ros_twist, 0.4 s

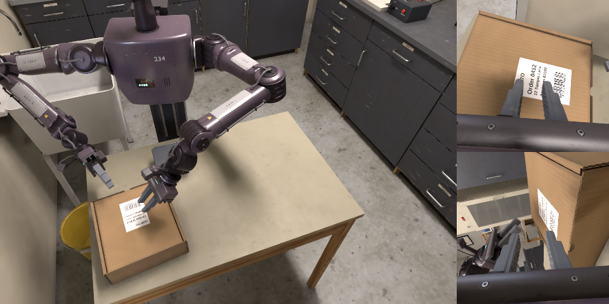R 445 -166 940, 76 60 -23, -23 -8 -97, 34. L 554 -36 953, 19 -64 -74, -90 -41 13, 25. Base. Camera 1094 165 1759, -67 7 -74, 11 99 0

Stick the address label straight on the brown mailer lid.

right_twist: {linear: {x: -0.009, y: -0.076, z: 0.048}, angular: {x: -0.01, y: 0.00, z: 0.00}}
right_gripper: {position: 0.062}
left_twist: {linear: {x: -0.051, y: 0.135, z: 0.073}, angular: {x: 0.02, y: 0.01, z: 0.01}}
left_gripper: {position: 0.065}
cmd_vel: {linear: {x: 0.000, y: 0.000}, angular: {z: 0.000}}
